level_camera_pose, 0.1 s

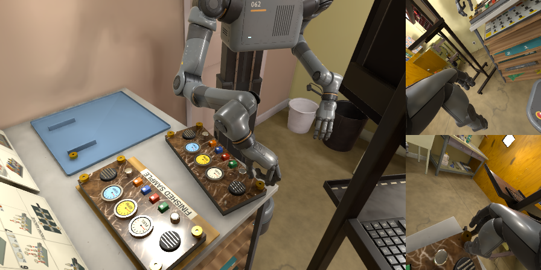R 180 578 564, 0 100 0, 93 0 -36, 34, tips 16 21 123, 26 72 125, 6 72 124, -13 40 67. L 524 692 969, -1 100 0, 27 0 96, 80, tips 17 2 123, 28 -94 124, 6 -95 125, -17 -96 121. Base. Camera 1533, 1 60 80, 100 -1 0
R545644391500600500593500464034t500500500i500500500m500500500r500500500 L631673492499600500527500596080t500500500i500500500m500500500r500500500 B500500500

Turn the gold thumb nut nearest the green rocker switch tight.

R545645391500600500594500466034 L631673492500600500527500596080m500501500
